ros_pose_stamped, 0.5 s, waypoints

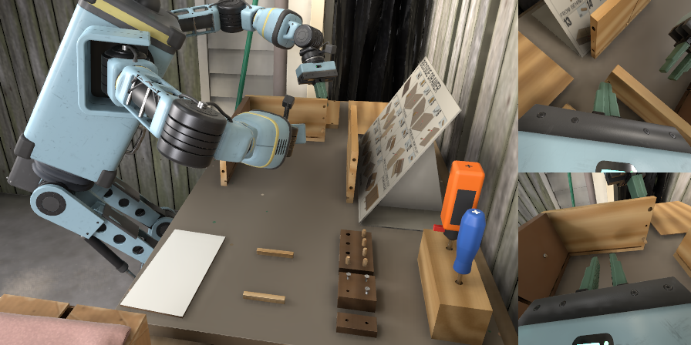R 468 -179 95, 32 90 -29, 95 -31 10, 20. L 610 -82 131, 7 -60 -80, -99 -11 0, 0. Base. Camera 154 -1256 551, 19 87 -46, 98 -22 0
right_pose: {position: {x: 0.4677, y: -0.1788, z: 0.0955}, orientation: {x: -0.633, y: -0.496, z: -0.502, w: 0.318}}
right_gripper: {position: 0.0198}
left_pose: {position: {x: 0.6097, y: -0.0816, z: 0.1313}, orientation: {x: 0.707, y: -0.632, z: 0.237, w: 0.212}}
left_gripper: {position: 0.0000}
base: {forward: 0.0000, left: 0.0000, turn_left: 0.000}

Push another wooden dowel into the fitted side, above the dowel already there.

right_pose: {position: {x: 0.4546, y: -0.2978, z: 0.1001}, orientation: {x: -0.584, y: -0.682, z: -0.394, w: 0.198}}
left_pose: {position: {x: 0.6070, y: -0.0880, z: 0.1373}, orientation: {x: 0.707, y: -0.631, z: 0.236, w: 0.213}}
base: {forward: 0.0003, left: 0.0006, turn_left: 0.000}
